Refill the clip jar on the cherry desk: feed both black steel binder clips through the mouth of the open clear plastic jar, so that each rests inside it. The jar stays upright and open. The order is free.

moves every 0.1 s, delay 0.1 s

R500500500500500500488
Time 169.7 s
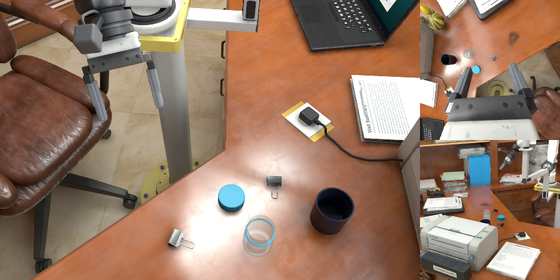C553 R471599339522579443403509476068

R505504503501495503500
R513511507502488508500
R524521513503478514500
R533529517505469519500
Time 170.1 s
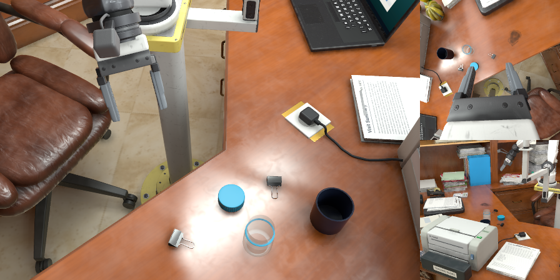C553 R475603341522582447406502465056

R538534520505463521500
R539535521504460522500
R538535520503459521500
R537535519503458520500
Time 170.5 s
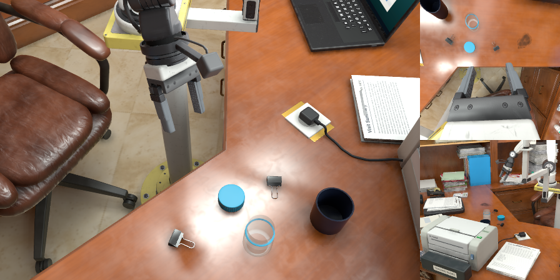C553 R490617350519591463441481422056

R537536519503458519500
R536537518502457518500
R536538517501457517500
R535538516500456516500
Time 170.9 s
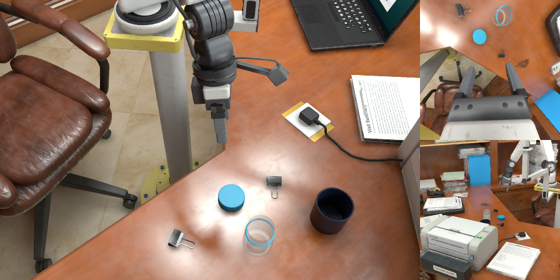C553 R507634359510597477512476404056

R535540516500457515500
R533541515500457514500
R532543513500458512500
R530544511500460511500
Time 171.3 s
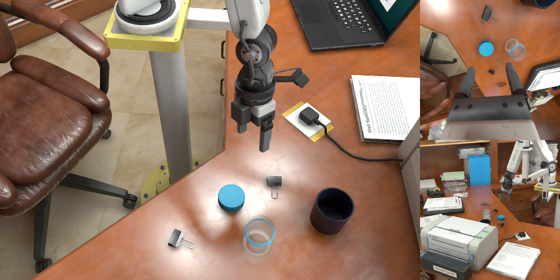C553 R520649364504598480565483426056

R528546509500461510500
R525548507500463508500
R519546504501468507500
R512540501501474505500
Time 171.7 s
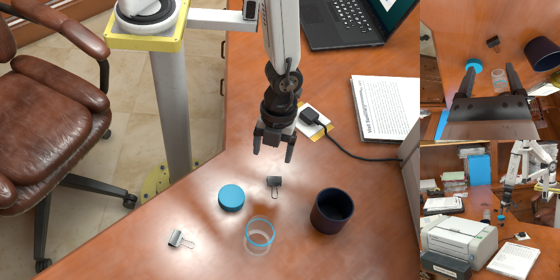C553 R531669368500598481596494471056

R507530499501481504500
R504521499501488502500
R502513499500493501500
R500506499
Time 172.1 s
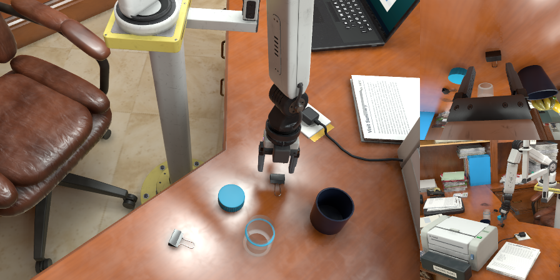C553 R534681368500598483600500497056

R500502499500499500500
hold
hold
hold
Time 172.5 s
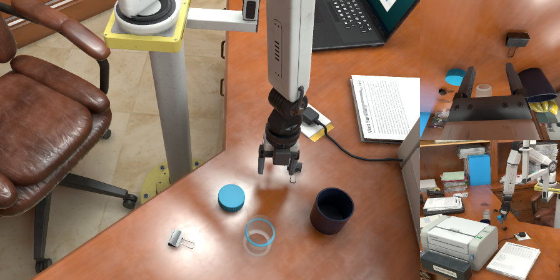C553 R534682368500598483600500498056

R501496501500501500500
R502492502500502500500
R507488505501503500500
R512488507502503500500
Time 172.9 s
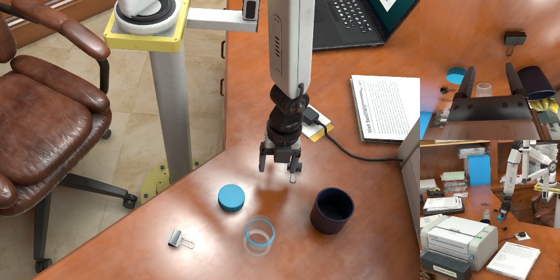C553 R535680368500598483600500496056

R516490509503503500500
R517495511504503500500
R517502511505503499500
R515508510506504499500
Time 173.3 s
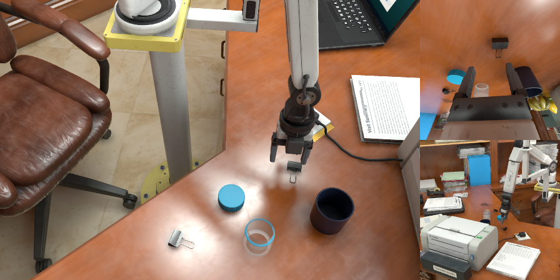C553 R542677373499599488600500491056

R510511507506505500500
R506512505506505500500
R503510503505504500500
R501507501503503499500
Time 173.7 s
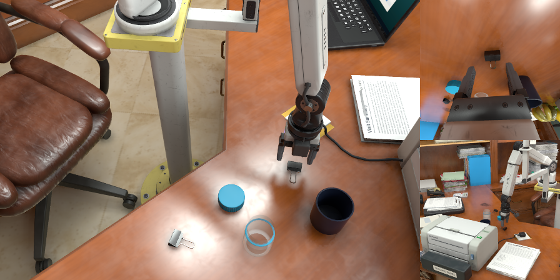C553 R545681375499600497599501484056

R500504500
R500502500501501500500
R500501500
hold
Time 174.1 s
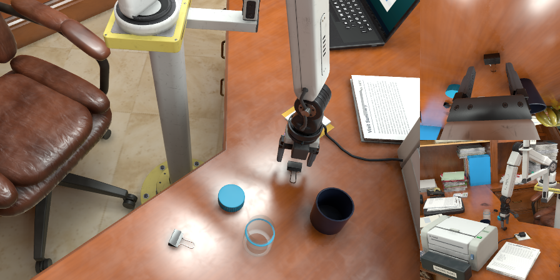C553 R545682375499600499598501482056

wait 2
R503506503
R505513505
R504515504500501499500
R501512502
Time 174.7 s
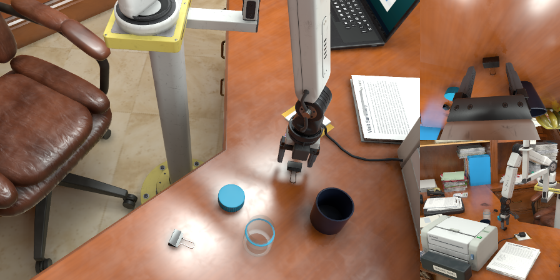C553 R546685376499600498598501482056

R501508500
R501506500499500500460
R500503500499500500460
R499501500500500500460
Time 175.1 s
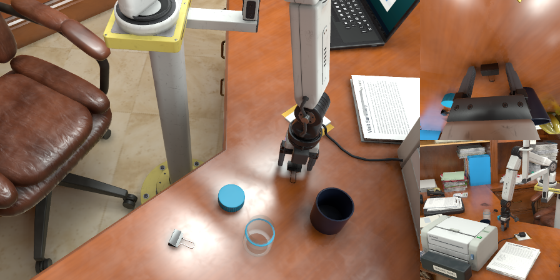C553 R547689377500600498598500481045

R499500500501500500490
R500498500501500500490
R499490500502503500490
R498479498504507501500
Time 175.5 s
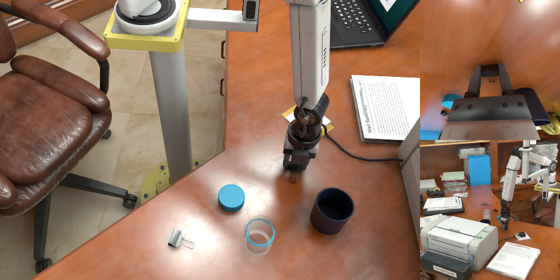C553 R547689377500600499598500482031

R496465493507512500500
R492457488511517498500
R488456482514522496500
R486459476515524494500
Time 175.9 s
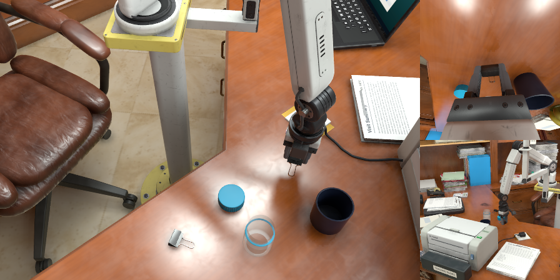C553 R544674373502599511592502462031

R484464471516525490500
R483468467517526487500
R482474465516526485500
R482478463515525483500
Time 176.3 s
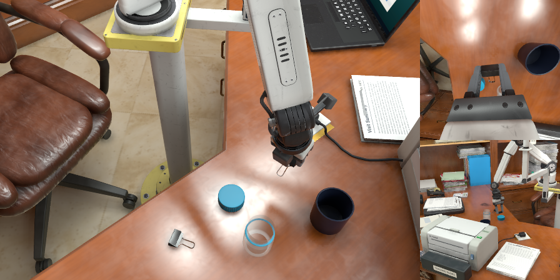C553 R538660362521594528576503435031

R482482462513524481500
R482486461511523479500
R482491461509522478500
R483496461507521478500
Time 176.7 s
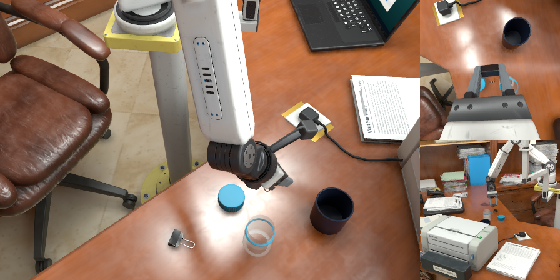C553 R531652347555577532549501413031

R485502467505519481500
R488507474504515484500
R493510483503511489500
R496510491502507492500
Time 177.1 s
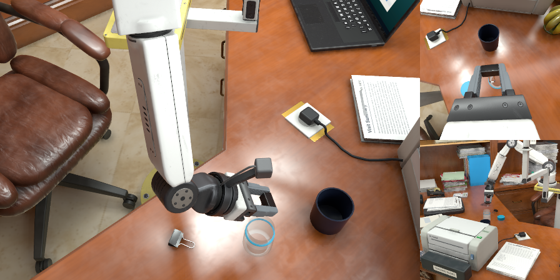C553 R524653331582554518522499403031

R499507496501504496500
R500504499501501498500
hold
hold
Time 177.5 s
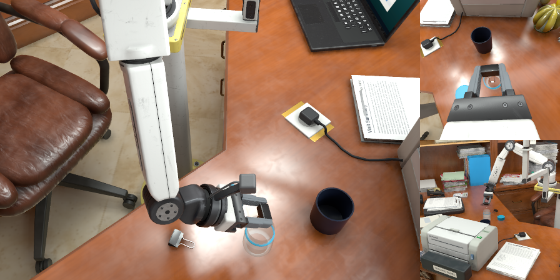C553 R524655330586548515517499402031

R500500500
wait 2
R500505500500501500500
R500511500
R500516500
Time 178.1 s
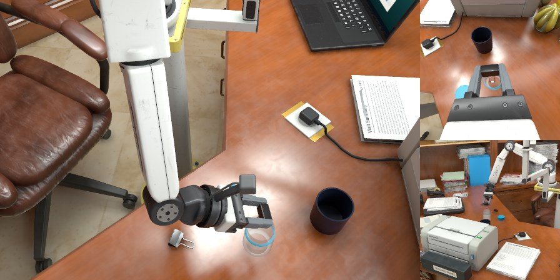C553 R524657330586548515517500401031

R500518500
R500518500
R500515500
R500512500
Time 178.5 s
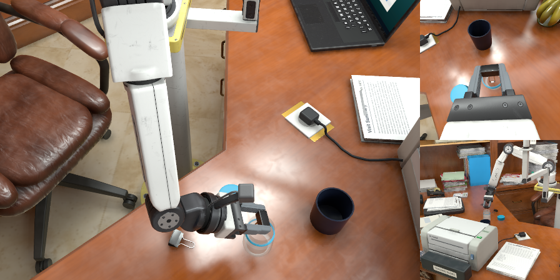C553 R524664330586548515517500401031

R500508500
R500504500
R500502500500500500510
R500501500501500500509
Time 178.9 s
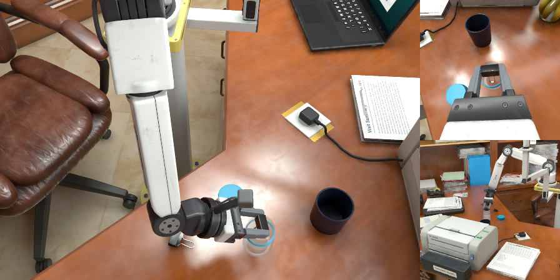C553 R524667330586548515517500401031

hold
R500500500500500500500
hold
hold
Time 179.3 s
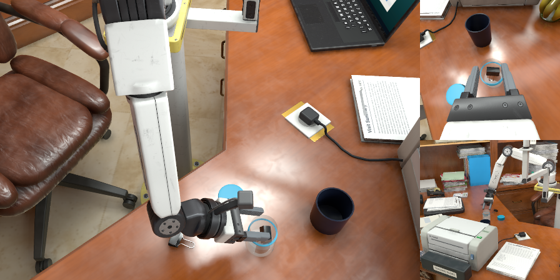C553 R524667330586548515517500401040

R500499500499499500500
R499494500491496501500
R496488500482492502500
R490482500471487504500
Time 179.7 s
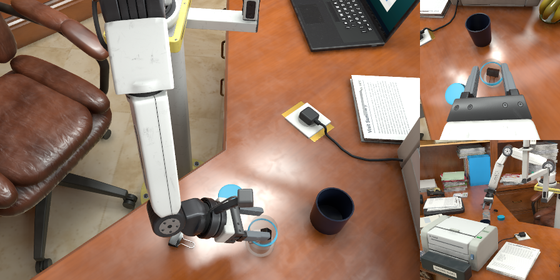C553 R524666330586549514519495402040

R482479501463483506516
R473482502459480509500
R467489503460478510500
R464496503462477511500
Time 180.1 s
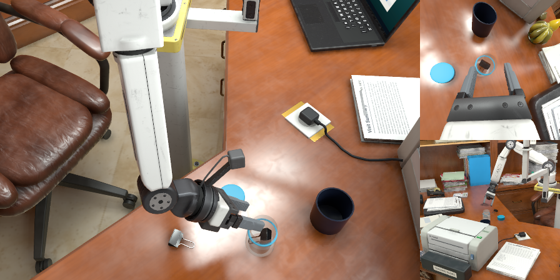C553 R515658330578563504546449427056

R464501503464476512500
R465505502467475514500
R465508502469474515500
R466512503471472515500
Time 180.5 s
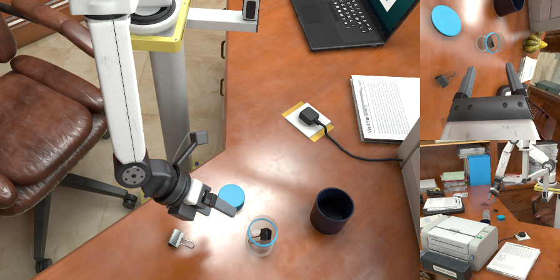C553 R502658331567574495570434472056

R467514503473471516500
R469517503476469517500
R471520502478467517500
R473523502480466517500
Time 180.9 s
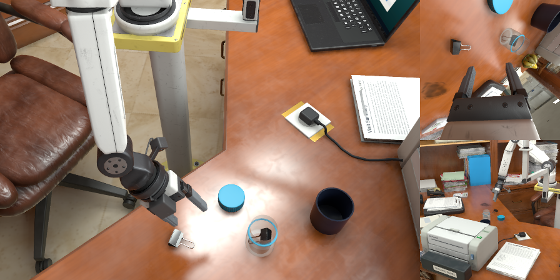C553 R488664332553584489583452529056

R477526501481464517500
R483527501484463516500
R490525500487466514500
R496521499490472511500
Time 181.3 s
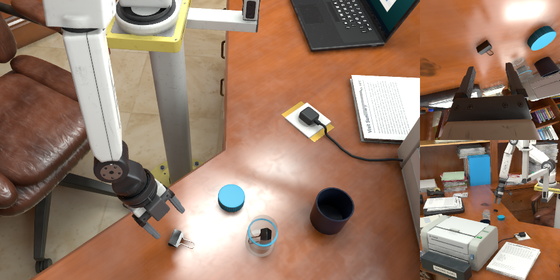C553 R478674332538592488562484576056

R500515499494479508500
R501510499496486505500
R501505500498493503500
R500502500499497501500
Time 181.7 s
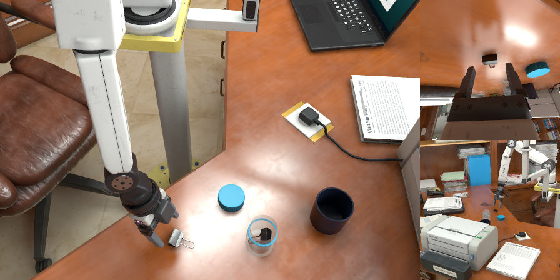C553 R477681332530595489536499593056

hold
hold
R503507499
R505513498500499500500
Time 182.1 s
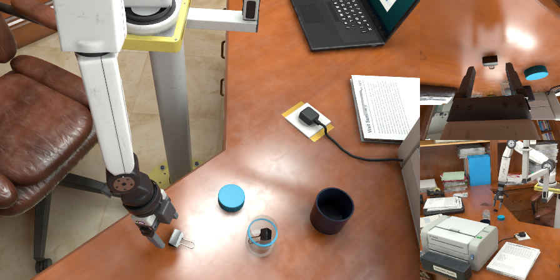C553 R477682332530595489533500594056

R505514498
R504512498
R503509499
R502505499500500500460
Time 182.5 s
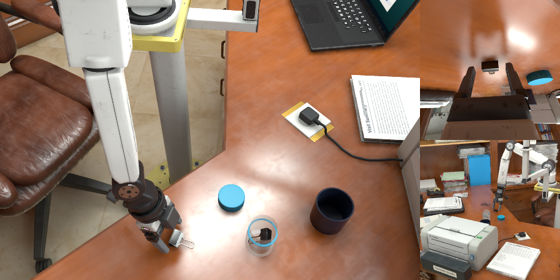C553 R479687331530595490532500595056

R500502500500500500460
R500501500500500500460
R500500500500500500469
R500499500501501499500
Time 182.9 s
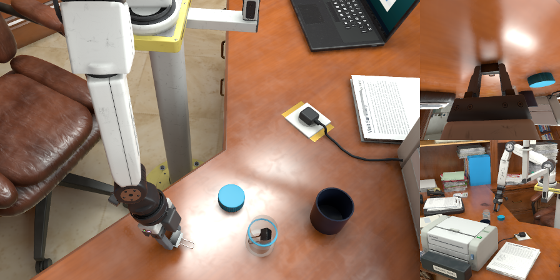C553 R479688331530595490532500595031

R500493500503509497500
R501485500505519495500
R504476500509531493500
R507469499512541490500
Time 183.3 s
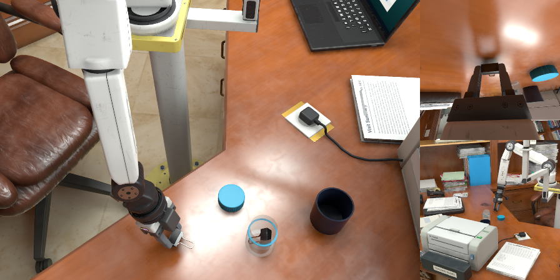C553 R480685331532594489544495590031

R511466499514544488500
R514467498514543487500
R517468498515541486500
R519470498516540486500
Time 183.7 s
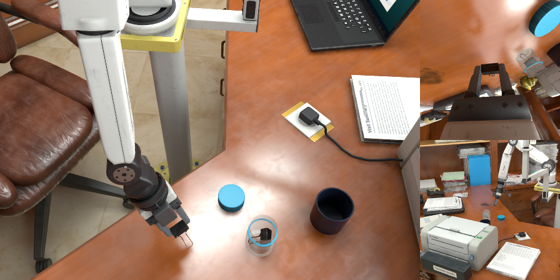C553 R485670331540590485586468540031

R522472499518538486500
R525474498519537486500
R527477498519535485500
R529480498520534485500
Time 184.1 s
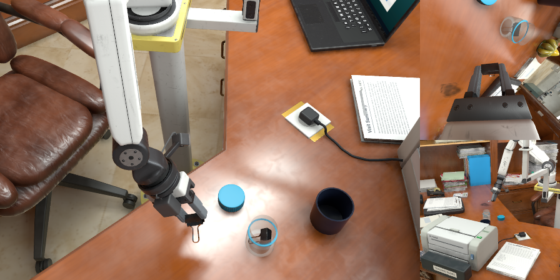C553 R494659330549586483583449480031

R530482499521532486500
R532484498523531486500
R532487498524530486500
R533492499526530487500
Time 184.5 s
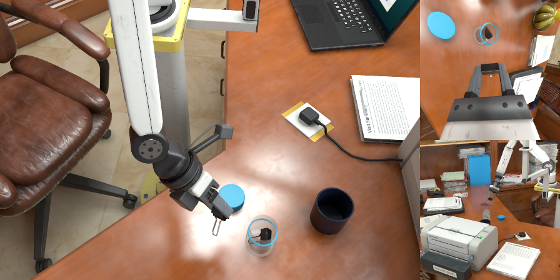C553 R505652330557581484557448437031

R534496499528529487500
R532501499528527488500
R526507499526524491500
R518511500523520494500
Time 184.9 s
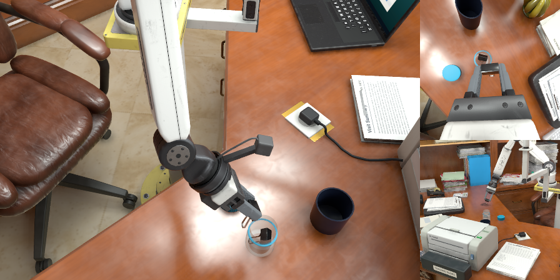C553 R519650329565575490516473405031

R509511500517515496500
R504508500511510497500
R501505500506505498500
R500502500
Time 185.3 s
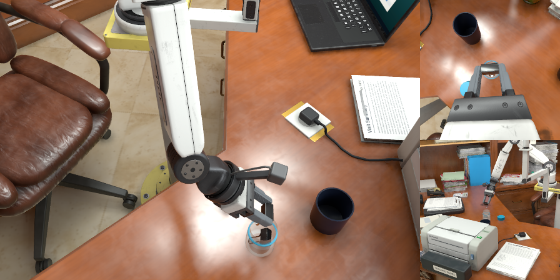C553 R524654329568573494493498400031

hold
hold
R500506501500501501500
R501512502
R501517501
